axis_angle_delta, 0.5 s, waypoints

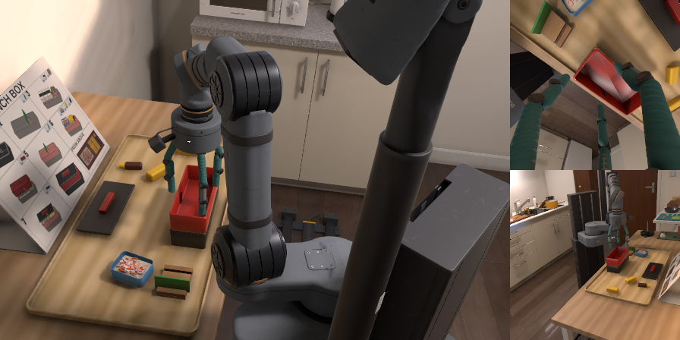R 419 -5 953, 0 -1 -100, 88 47 0, 99. Base. Camera -215 601 1672, 50 -63 -59, -75 -66 7

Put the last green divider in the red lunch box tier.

position: -4.9 8.3 -1.3; rotation: 0.01 0.00 -1.00 12.9; gripper: 3.6
base: 0.0 0.0 0.0
